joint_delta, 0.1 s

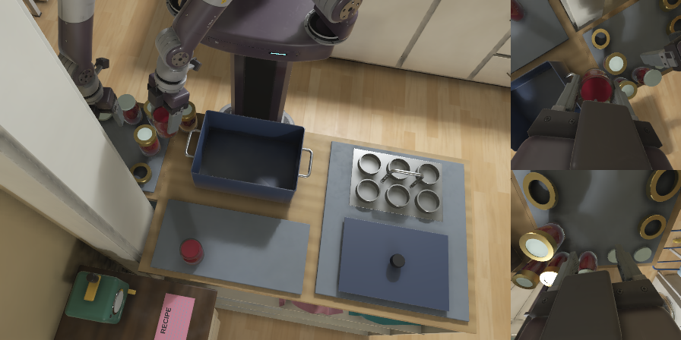R joints 27 25 28 99 0 28 -34, 390 -357 116, -1 0 -100, 13 -99 0, 69. L joints -49 27 22 85 -8 28 17, 401 -178 194, 25 -18 -95, -62 -79 -1, 57. Torso joints 829. Base. Camera 869 96 1080, -39 -3 -92, -18 98 4

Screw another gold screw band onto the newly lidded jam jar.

R517617461366500550507500 L448578459401508558501490 B500500500
